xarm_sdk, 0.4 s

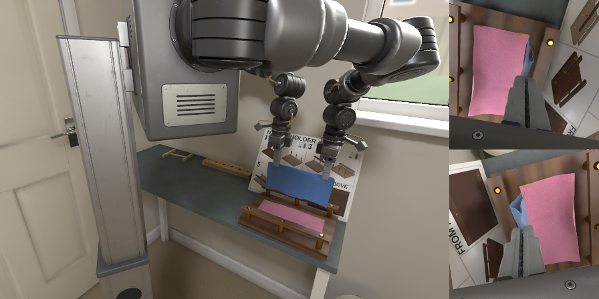R 540 -67 208, 0 0 -100, -83 -56 0, 2. L 440 79 207, 0 0 -100, 83 56 -1, 2. Base. Camera -76 -573 576, 38 85 -37, 92 -40 3
right.set_servo_cartesian([539.9, -67.5, 207.7, 179.8, 0.0, -55.9])
right.set_gripper_position(14)
left.set_servo_cartesian([439.8, 79.4, 206.9, -179.7, 0.0, 124.0])
left.set_gripper_position(14)
base.move(0.0, 0.0, 0.0)

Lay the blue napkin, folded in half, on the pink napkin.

right.set_servo_cartesian([546.5, -63.9, 185.8, 180.0, -0.1, -55.8])
right.set_gripper_position(0)
left.set_servo_cartesian([445.3, 83.3, 185.3, -179.8, 0.4, 124.2])
left.set_gripper_position(0)
